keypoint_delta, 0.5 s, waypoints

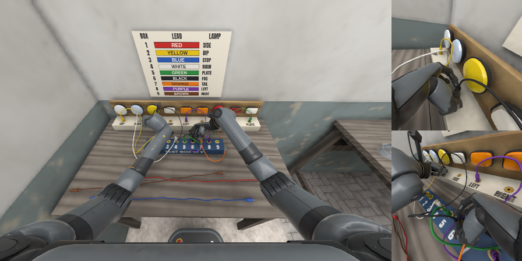R -19 566 433, -55 59 -60, -48 36 80, 0, tips 12 37 107, 25 56 111, 6 45 63, -14 43 56. L -260 575 597, 16 71 69, 99 -12 -11, 1, tips 18 -35 108, 25 -59 109, 6 -45 63, -14 -43 56. Base. Head 0 49. Camera 631, 0 75 66, 100 0 0

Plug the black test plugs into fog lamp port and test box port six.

R502512502501500498501500498t509523487i498478482m500500500r500500500 L499504502496501500505500499t504478488i498520486m500500500r500500500 B500500500 E501500
